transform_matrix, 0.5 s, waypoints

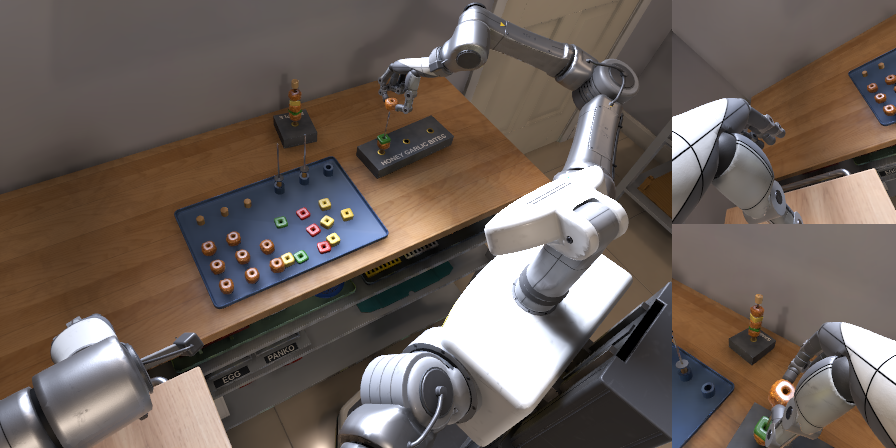R 581 -289 194, 2 34 -94, 100 -6 0, 15, tips 16 29 122, 18 72 123, 7 48 72, -11 45 64. L 359 504 324, 0 0 -100, -100 0 0, 104, tips 9 10 133, 25 -112 135, 6 -113 135, -11 -113 131. Camera 33 485 967, 39 -45 -80, -69 -72 6
right matrix: 0.062 0.998 0.020 0.581 0.937 -0.065 0.344 -0.289 0.345 -0.002 -0.939 0.194; gripper: 0.015; thumb: 0.016 0.029 0.122; index: 0.018 0.072 0.123; middle: 0.007 0.048 0.072; ring: -0.011 0.045 0.064
left matrix: 0.000 -1.000 -0.002 0.359 -1.000 0.000 0.000 0.504 0.000 0.002 -1.000 0.324; gripper: 0.104; thumb: 0.009 0.010 0.133; index: 0.025 -0.112 0.135; middle: 0.006 -0.113 0.135; ring: -0.011 -0.113 0.131

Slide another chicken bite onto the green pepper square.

right matrix: 0.062 0.998 0.020 0.580 0.937 -0.065 0.344 -0.284 0.345 -0.003 -0.939 0.154; gripper: 0.000; thumb: 0.016 0.032 0.121; index: 0.018 0.069 0.122
left matrix: 0.000 -1.000 -0.001 0.359 -1.000 0.000 0.000 0.504 0.000 0.001 -1.000 0.324
